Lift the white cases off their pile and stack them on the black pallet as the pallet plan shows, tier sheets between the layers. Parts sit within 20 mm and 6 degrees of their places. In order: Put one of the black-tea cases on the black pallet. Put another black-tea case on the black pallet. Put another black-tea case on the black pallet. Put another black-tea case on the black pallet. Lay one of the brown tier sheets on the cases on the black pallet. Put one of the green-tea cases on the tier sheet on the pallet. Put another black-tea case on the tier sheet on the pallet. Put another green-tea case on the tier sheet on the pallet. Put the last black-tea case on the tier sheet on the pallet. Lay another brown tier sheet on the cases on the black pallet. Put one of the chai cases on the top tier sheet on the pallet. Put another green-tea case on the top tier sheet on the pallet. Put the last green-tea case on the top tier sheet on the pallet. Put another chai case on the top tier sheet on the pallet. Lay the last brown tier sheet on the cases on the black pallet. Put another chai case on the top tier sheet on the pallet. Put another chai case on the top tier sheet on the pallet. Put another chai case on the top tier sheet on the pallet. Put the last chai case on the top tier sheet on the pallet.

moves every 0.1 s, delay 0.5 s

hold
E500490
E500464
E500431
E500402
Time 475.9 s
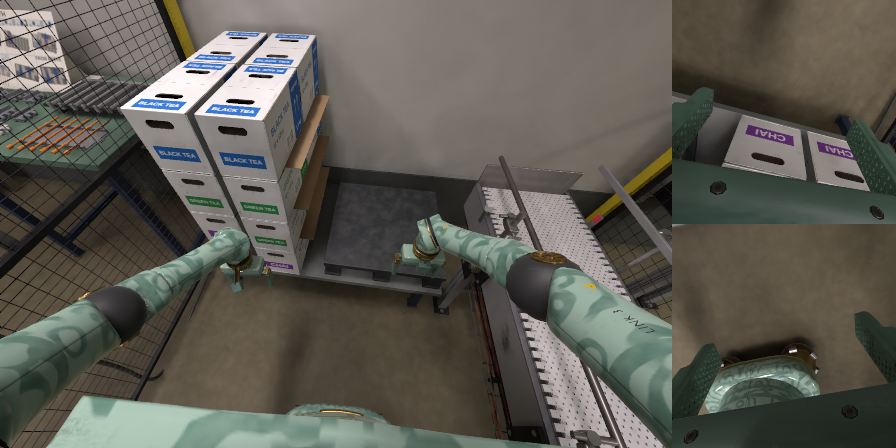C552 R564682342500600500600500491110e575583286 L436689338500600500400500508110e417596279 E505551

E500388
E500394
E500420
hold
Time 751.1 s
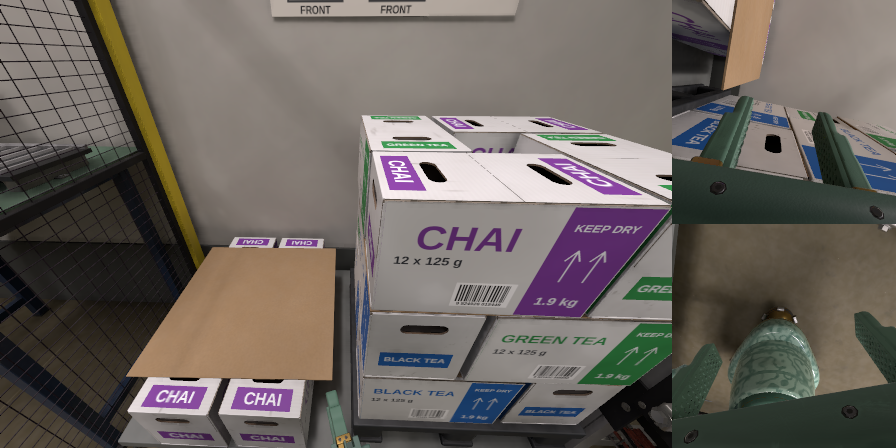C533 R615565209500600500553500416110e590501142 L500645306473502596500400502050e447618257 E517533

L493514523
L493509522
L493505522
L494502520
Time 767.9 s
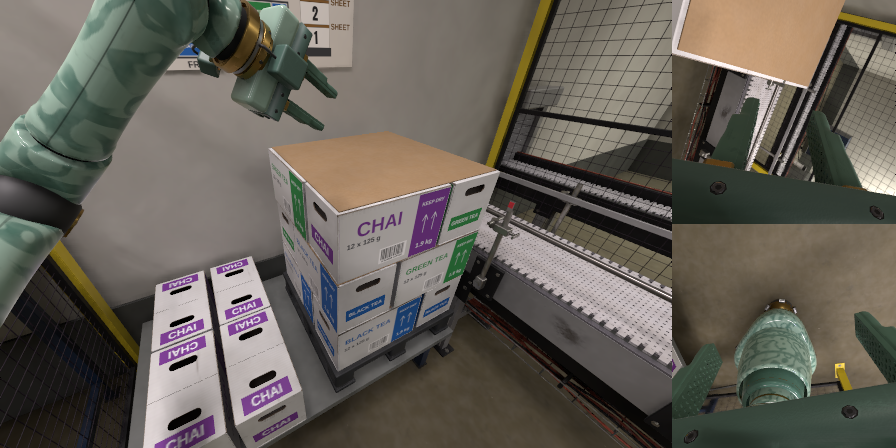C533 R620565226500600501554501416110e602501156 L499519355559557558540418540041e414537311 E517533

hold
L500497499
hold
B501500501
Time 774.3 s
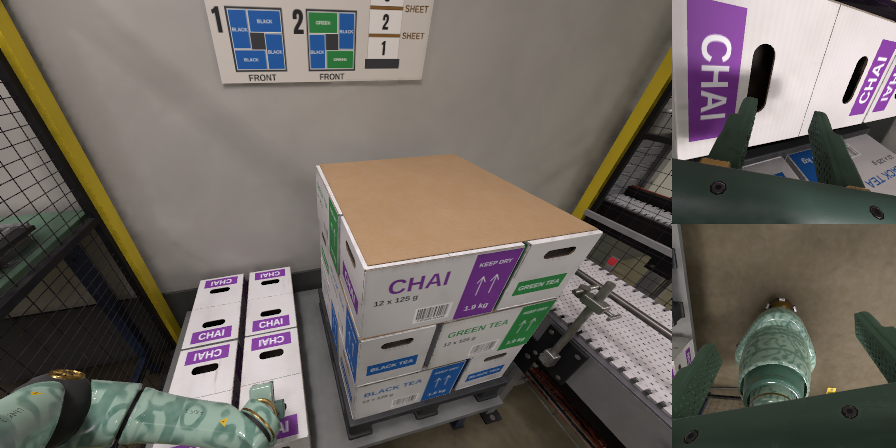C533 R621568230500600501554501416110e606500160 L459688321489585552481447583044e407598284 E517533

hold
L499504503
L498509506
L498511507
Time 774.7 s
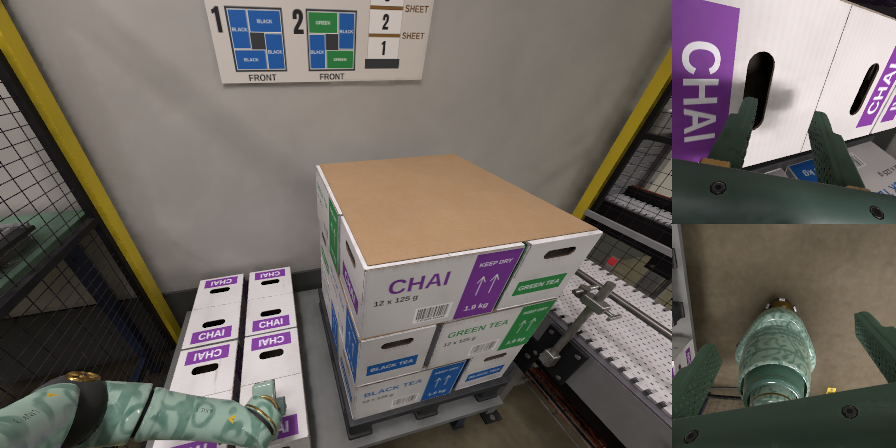C533 R621568230500600501554501416110e606500160 L459694325489585552481447583044e411600284 E517533

L498511507
L498510507e508501504
L498509507
L498508509
L498508508501500500500
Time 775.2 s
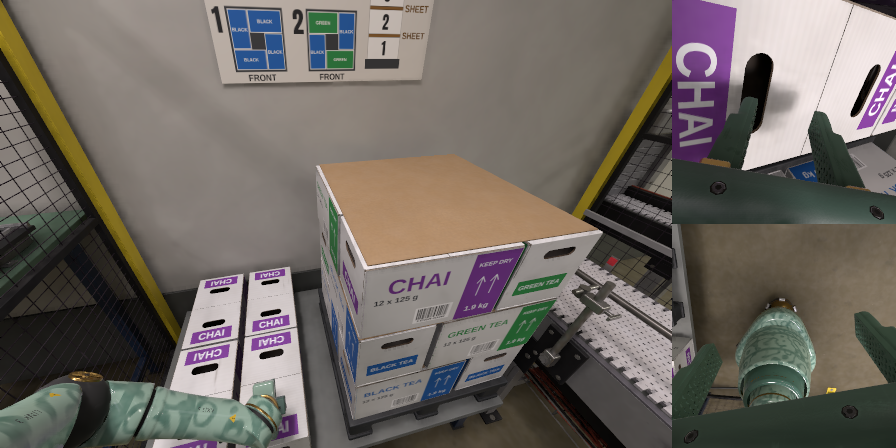C533 R621568230500600501554501416110e606500160 L458696326489585552481447583044e412601284 E517533

L499508507504500501500
L498509506508500502500
L499507505512500503500
L499503504515500503496
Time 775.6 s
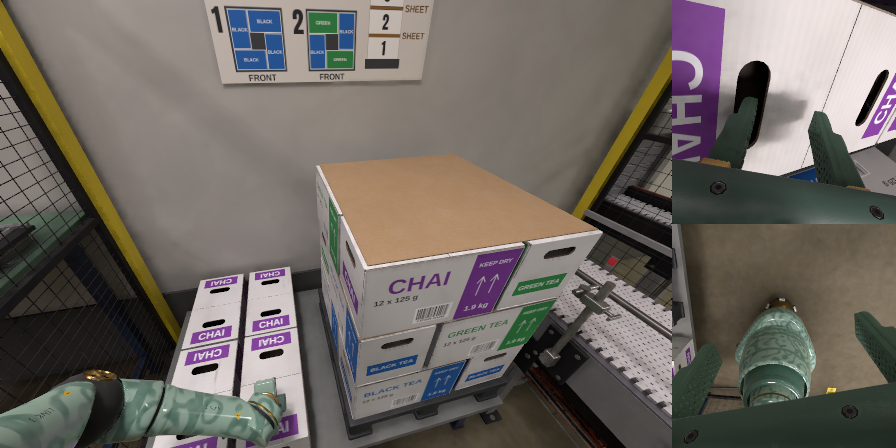C533 R621568230500600501554501416110e606500160 L458700329489585552481447583044e415602285 E517533

L499499502515500503500
L500499500512500503496
L500499499507500502500
L500499500504500501496
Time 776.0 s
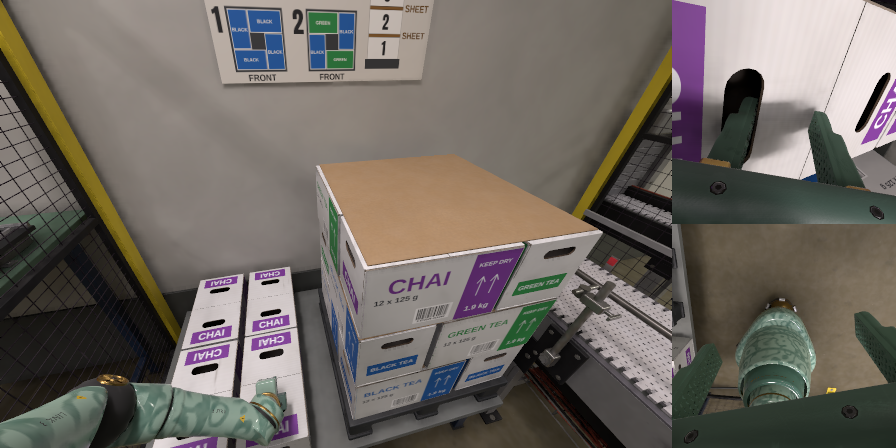C533 R621568230500600501554501416110e606500160 L457704333488583555482444581044e419605284 E517533

hold
L500498501503500501496
hold
hold
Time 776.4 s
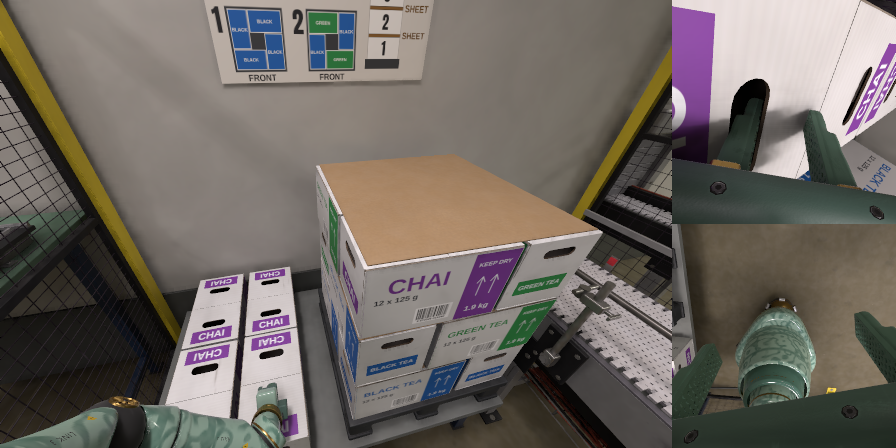C533 R621568230500600501554501416110e606500160 L457705334485570570485428568035e424609279 E517533

L500491501
L500483499
L501472497
L502465495e479491502
L504455493e479491501
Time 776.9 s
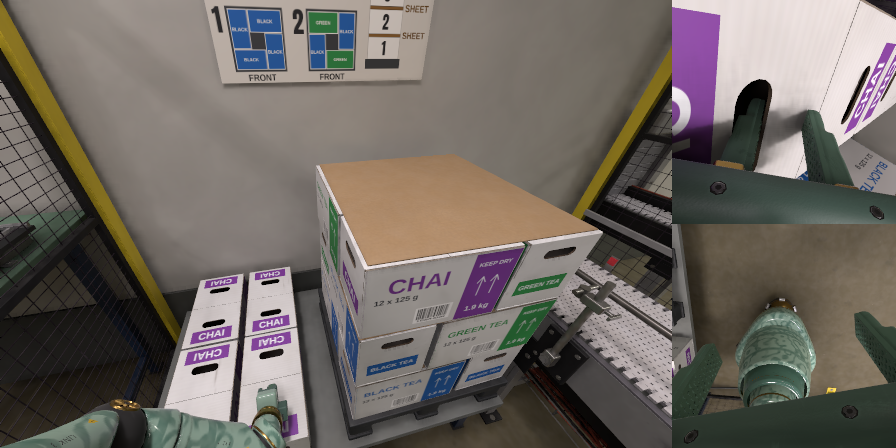C533 R621568230500600501554501416110e606500160 L457705334485568571485427567032e424610279 E517533

L506452491
L508448493
L509445497507500500500
L508440500e486491501
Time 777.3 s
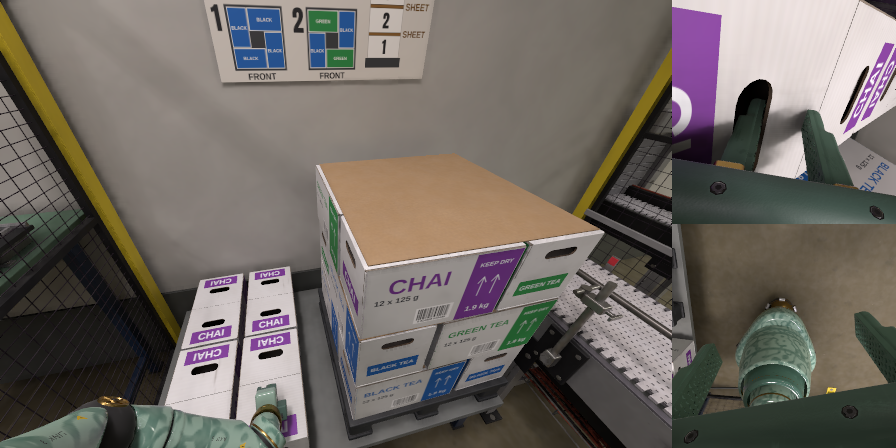C534 R621568230500600500554501416110e606500160 L457701331484571569485429569032e419608279 E517533

L507438502508500499500e486489502
L505437504e486488503
L503436507e489488503
L502436511
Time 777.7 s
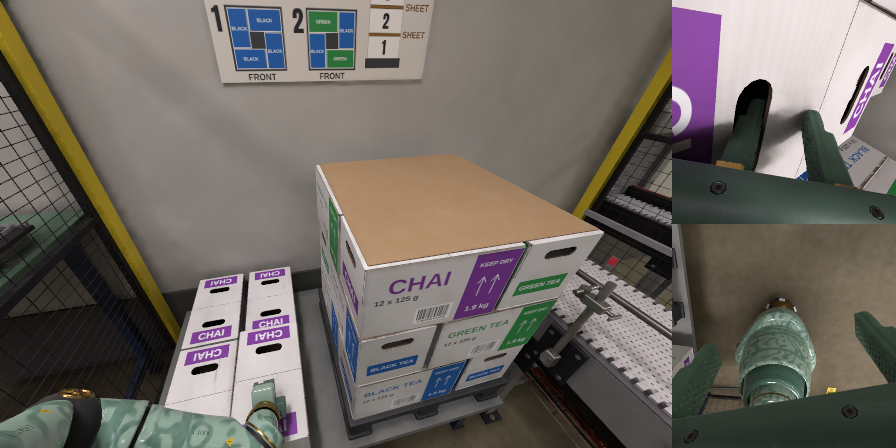C534 R622568230500600500554501416110e606500160 L458686327484571569485429569032e409603279 E517533

L502436515
L501437518
L500437520e497486512
L500437521e498484514
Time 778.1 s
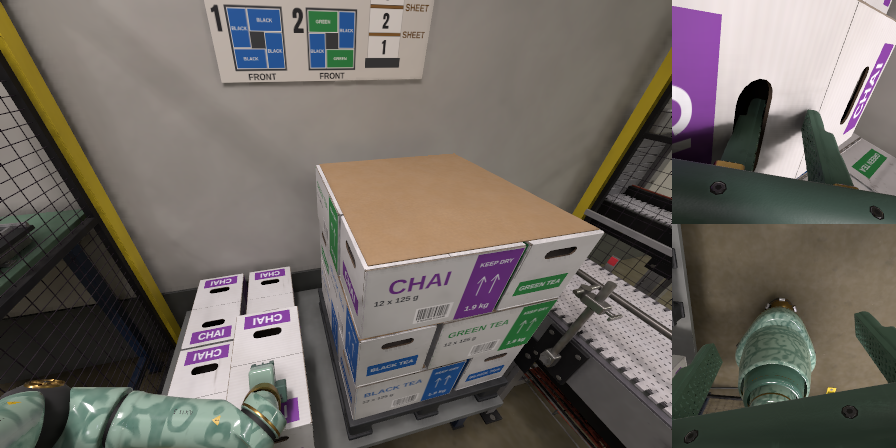C533 R621568230500600500554501416110e606500160 L462661326483571568485430569032e403597280 E517533

L499438522508500500500e500485514
L499438523e501485514
L498438524e502484515
L498438524e503483516
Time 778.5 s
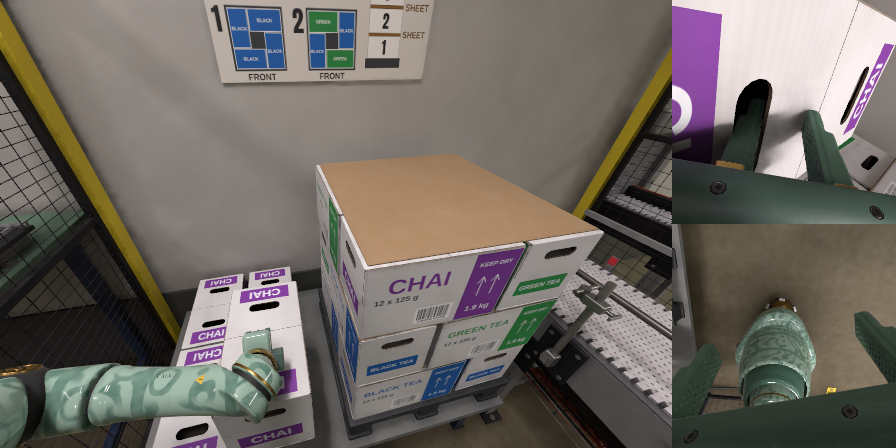C534 R621568230500600500554501416110e606500160 L462638330483571568485430570032e400593283 E517533

L498438525e504482517
L498438525e506480518
L498438525e506479517
L497438525e506478516
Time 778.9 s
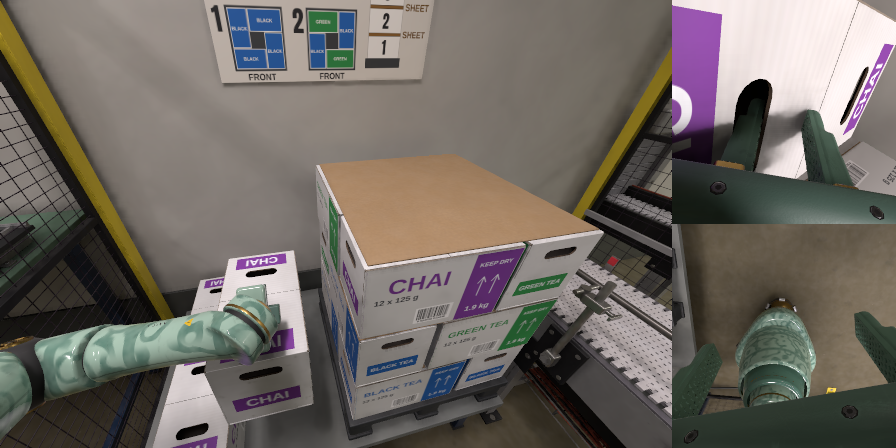C534 R621568230500600500554501416110e606500160 L461615339483571568485430570032e400586289 E517533

L496439524e508477516
L497441524e507471516
L497442523e506468514
L496442522505499501500e506465513
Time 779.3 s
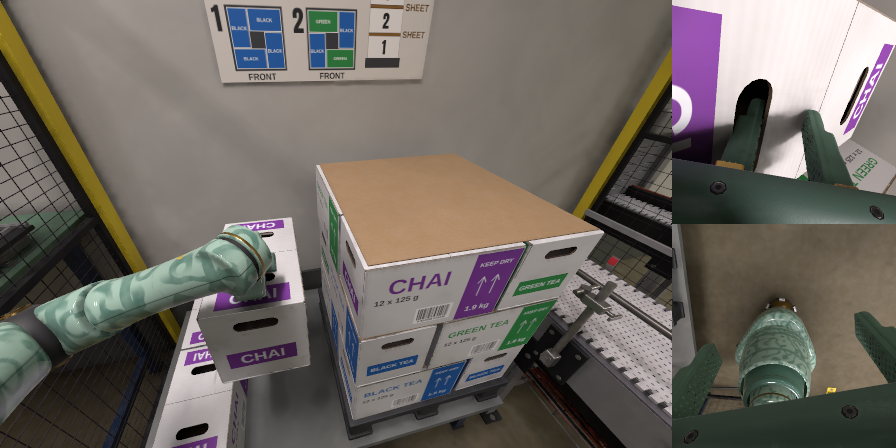C534 R621568230500600500554501416110e606500160 L460593349483571568485430570032e403578297 E517533

L496441522e508464512
L496441522506498501500e513469511
L497440521e512470508
L496440519505498500500e513466507
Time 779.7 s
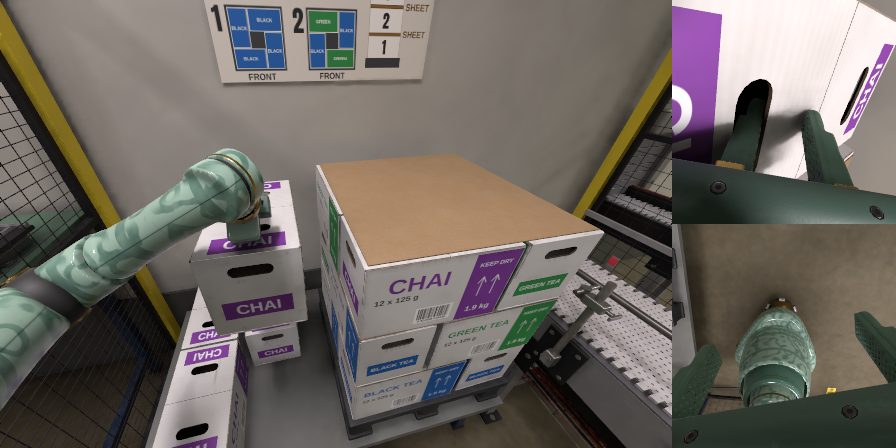C534 R622568230500600500554501416110e606500160 L459571361484570570485428568032e406567304 E517533

L495439517504497500500e519466507
L496442516504496501500e523470506
L497446514505496501500e523470504
L498457510505496500500e519477502
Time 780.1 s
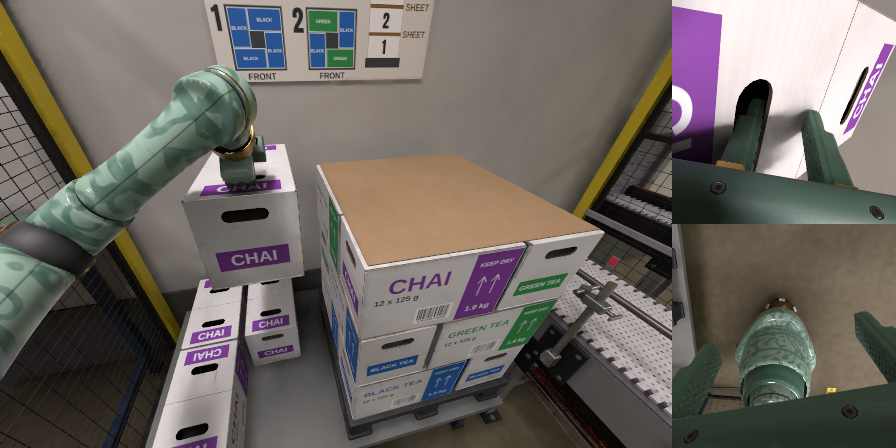C534 R621568230500600500554500416110e606500160 L457550372483569570484428568032e411552310 E517533

L498468505
L499481501504499501500
hold
hold
